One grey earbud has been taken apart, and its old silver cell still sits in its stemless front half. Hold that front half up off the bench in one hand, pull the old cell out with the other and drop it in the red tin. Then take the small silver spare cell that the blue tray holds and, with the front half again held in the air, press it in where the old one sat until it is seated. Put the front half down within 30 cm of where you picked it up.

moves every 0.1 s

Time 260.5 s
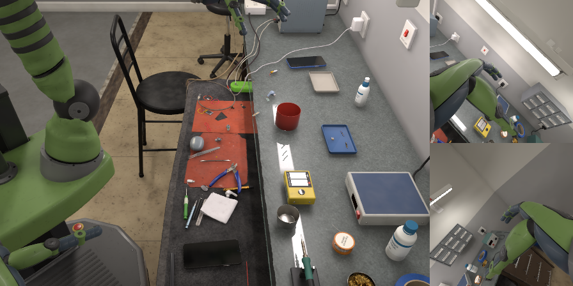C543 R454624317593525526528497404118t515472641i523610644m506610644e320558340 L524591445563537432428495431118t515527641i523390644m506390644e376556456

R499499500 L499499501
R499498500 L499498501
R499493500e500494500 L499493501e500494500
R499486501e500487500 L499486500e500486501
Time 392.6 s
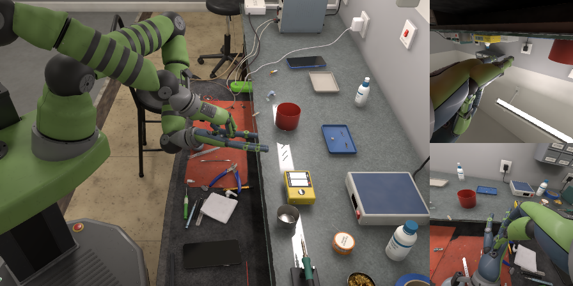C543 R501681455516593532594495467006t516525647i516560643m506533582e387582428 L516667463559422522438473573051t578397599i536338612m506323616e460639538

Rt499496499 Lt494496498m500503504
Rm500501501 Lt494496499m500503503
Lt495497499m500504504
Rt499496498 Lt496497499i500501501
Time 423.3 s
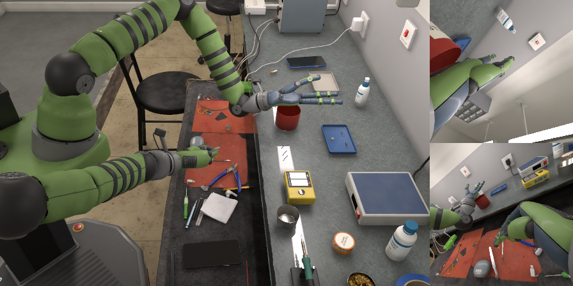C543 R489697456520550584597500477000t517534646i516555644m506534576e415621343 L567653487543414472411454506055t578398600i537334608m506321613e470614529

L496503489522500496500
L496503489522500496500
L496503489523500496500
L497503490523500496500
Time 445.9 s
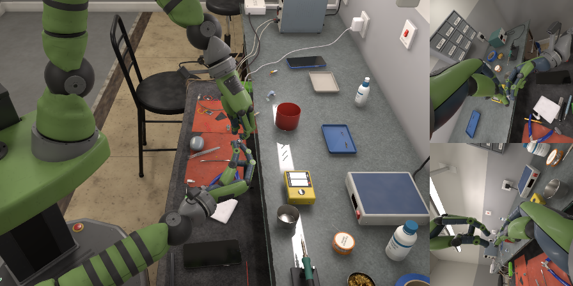C543 R510660419515473595598519490000t517534646i516555644m506534576e393677323 L511651422512599509440500580001t516472646i515445644m506467581e423535469

hold
L498493500
hold
hold
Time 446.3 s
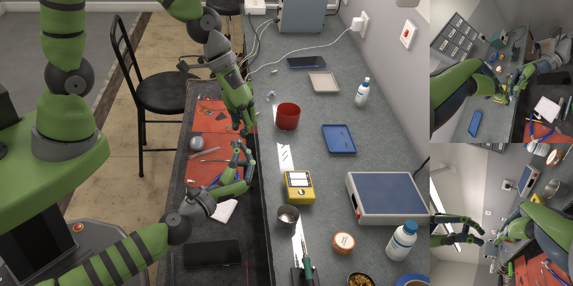C543 R510661419515473595598519490000t517534646i516555644m506534576e394677323 L511647422512599509440500580000t517470646i515444644m506466581e421534468

hold
R498499500501500500500 L498498502497502499500t498505499i500499500
R499499499503499500500e501500501 L498499504494504498500t498511499i500493500
R499499499505498500500e502499502 L497499507489507497500t498513499i500492500
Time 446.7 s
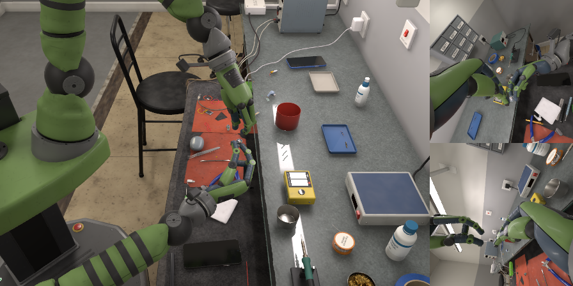C543 R510661419515472595598519490000t517534646i516555644m506534576e393678323 L511647423513599505442503581003t516472646i515441644m506466582e421535469

R500499497507498500500e503497502 L497500510485509496500t499512499i500493500m500500501
R501499497509498501500e503497503 L498500511481510496500
R501499495510498501500e503498503 L500500511479511495500
R502499496510497501500e504499505 L501500511479512494500
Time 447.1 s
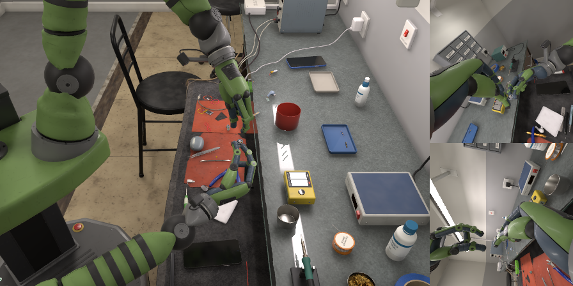C543 R511660418513463592598521495000t517534646i516555644m506534576e394677324 L511647425516598485451521584010t517477647i515436644m506467582e423536476

R501499496510497500500e504500505 L501500510479512494500
R501499496510497500500e504499506 L500500510479512494500t499506498
R501499496511498500500e504499506 L500502509478512494500m499499500
R501499496511498501500e504499506 L500503508478512494500
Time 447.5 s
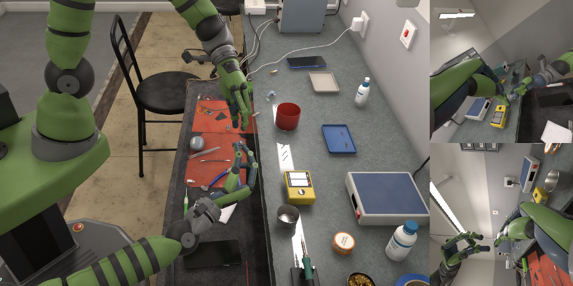C543 R511660416510453588598521500000t517534646i516555644m506534576e395676325 L512647426518590461464543583010t517476647i515436644m506467582e430538479

R501500497510498501500e505499507 L501505507479512494500
R501499496509498501500 L501506505479512495500
R501499497507498500500 L500507504479512495500
R500499497505499500500 L501508502479512495500
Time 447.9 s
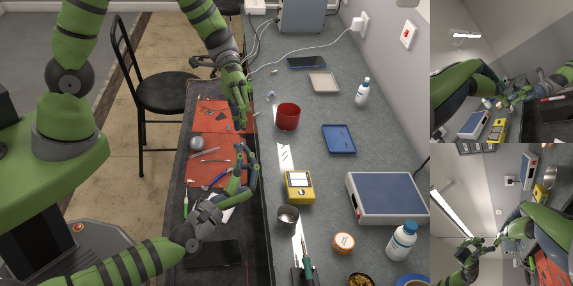C543 R512659415509446584597522503000t517534646i516555644m506534576e397676327 L512648427517580442475560576010t517476647i515436644m505467582e443544482

R499499499504499500500e503498503 L501509501479512495500
Re502498501 L501510501479512495500
L501511500479511495500t499507499
L500510500481510496500
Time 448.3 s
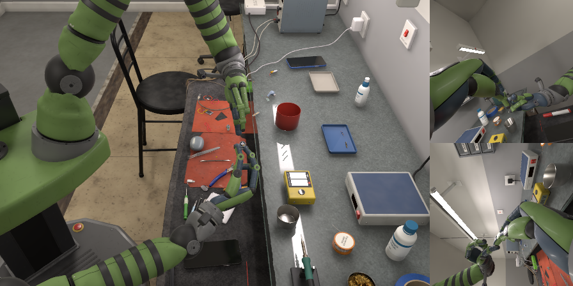C543 R512659414509443582597522505000t517534646i516555644m506534576e397676327 L513651426511562422489578561011t517477647i515436644m505467582e458554487

L500507500484508496500
L500505500489506497500t499505499
L499503500492505498500
L499502499m500500499
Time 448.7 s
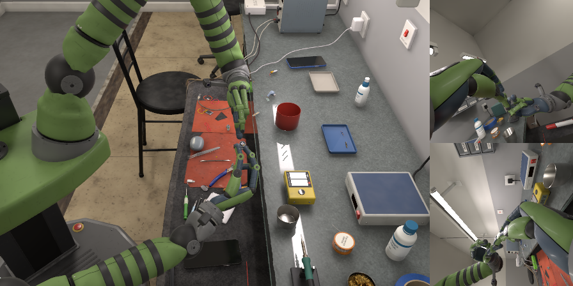C543 R512659415509443582597522505000t517534646i516555644m506534576e397676327 L513652426507551415495586551013t517479647i515436644m505467582e467563490

hold
hold
Lt499503499
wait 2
L499500497t498500500i500504500m501500499
L500502495t498497500i500502499m501500498
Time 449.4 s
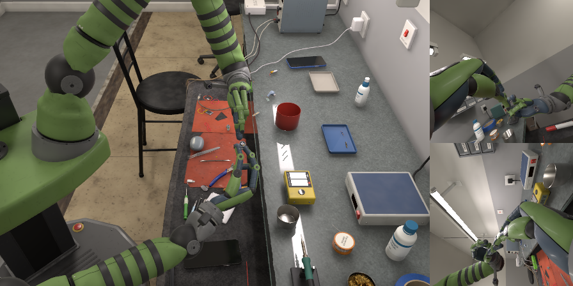C543 R512659414509443582597522505000t517534646i516555644m506534576e397676327 L513653425507550414496586550012t516479647i515436644m506467582e468564490

L500504490t499500500i500501500m501499499
L500506487t500499500i500501500m500499500
L500506487t500499499i500502500m500499499
L499505489t499501499i500499500m500500501
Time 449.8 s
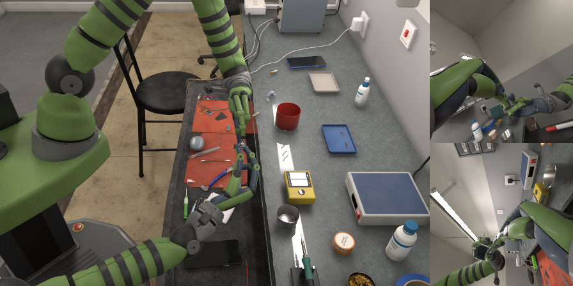C543 R512659414509443582597522505000t517534646i516555644m506534576e397676327 L513655422506550414496586550009t516477647i515438643m506466581e470566490

L499503492499500500500t499502499i500501500m500500501
L499502494
L499501496
hold
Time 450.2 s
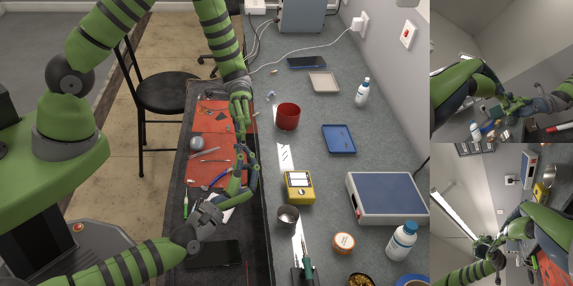C543 R512659415509443582597522505000t517534646i516555644m506534576e397676327 L513656420506550413496587549007t516475647i515439643m506467582e472567489

hold
hold
Lt499497498i500502500
Lt499495498i500504500
Lt499495498i500504500
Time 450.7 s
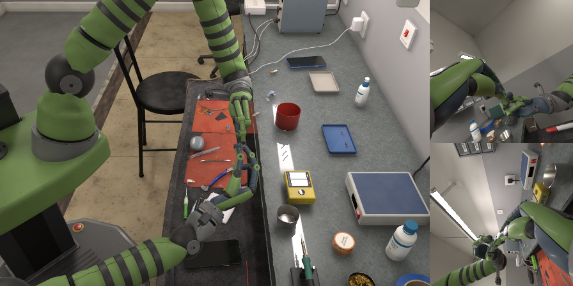C543 R512659414509443582597522505000t517534646i516555644m506534576e397676327 L513656419506550413496587549001t517470646i515440644m506466582e472567489

Lt499495498i500504500
Lt499501498i500504500
Lt499502499i500502500
Lt498498499i500504498m500500499
